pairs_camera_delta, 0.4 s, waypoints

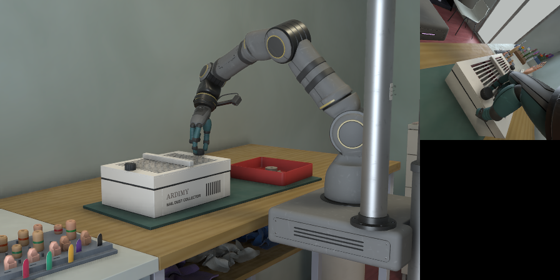R -25 23 1549, 1 99 15, -45 14 -88, 29, tips 12 12 104, 12 70 105, 6 37 62. Base. Camera 385, -1 -99 -15

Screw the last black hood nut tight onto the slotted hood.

position x=+0 y=-1 z=+2 rotation rx=+0.1 ry=+0.1 rz=+0.0 grip=-15 thumb thumb_x=+0 thumb_y=+0 thumb_z=+0 index index_x=+1 index_y=-10 index_z=+0 middle middle_x=+0 middle_y=+0 middle_z=+0 | base forward=+0 left=+0 turn_left=+0.0
